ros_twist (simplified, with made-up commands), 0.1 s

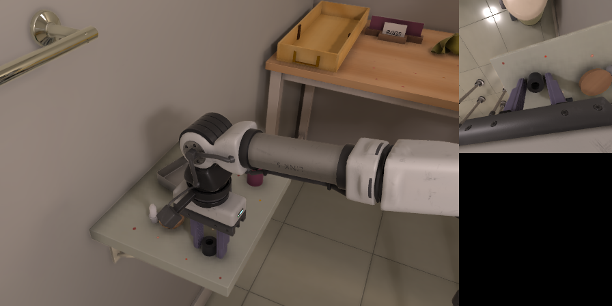R 771 -397 13, 0 0 -100, 47 -88 -1, 36. Camera 1015 13 571, -45 -66 -60, -83 55 2

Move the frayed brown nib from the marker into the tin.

twist: {linear: {x: -0.004, y: -0.001, z: 0.090}, angular: {x: -0.04, y: -0.02, z: -0.05}}
gripper: {position: 0.036}
